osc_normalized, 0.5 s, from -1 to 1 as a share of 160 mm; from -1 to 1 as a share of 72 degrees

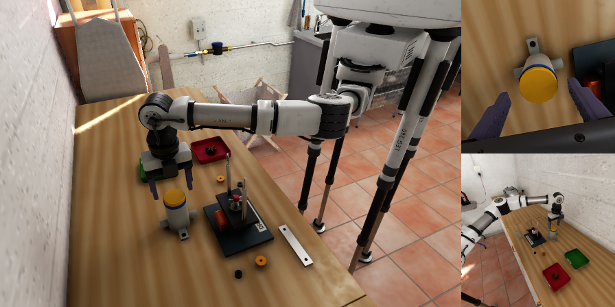R 847 -176 1058, 1 1 -100, -92 40 0, 78. Base. Camera 1114 306 1561, -57 -57 -60, -70 72 -2

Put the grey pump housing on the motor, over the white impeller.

[-0.006, -0.001, -0.240, 0.000, 0.000, 0.000, -0.41, 0.000, 0.000, 0.000]
